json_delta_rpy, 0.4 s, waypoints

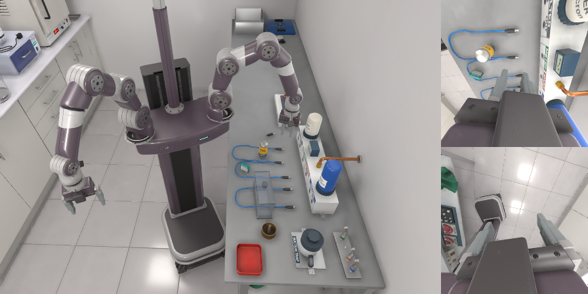R 312 -436 284, 0 0 -100, 0 -100 0, 94. L 172 496 207, 0 0 -100, 67 74 0, 31. Base. Camera 1062 -197 1197, -66 25 -71, 36 93 -1

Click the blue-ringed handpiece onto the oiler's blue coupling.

{"right": {"position": {"x": 6.2, "y": 0.1, "z": -2.0}, "rotation": {"roll": 0.0, "pitch": 0.3, "yaw": 0.0}}, "left": {"position": {"x": 6.1, "y": 0.1, "z": -0.9}, "rotation": {"roll": 0.0, "pitch": 0.3, "yaw": 0.0}}, "base": {"forward": 74.3, "left": -7.8, "turn_left": -5.6}}
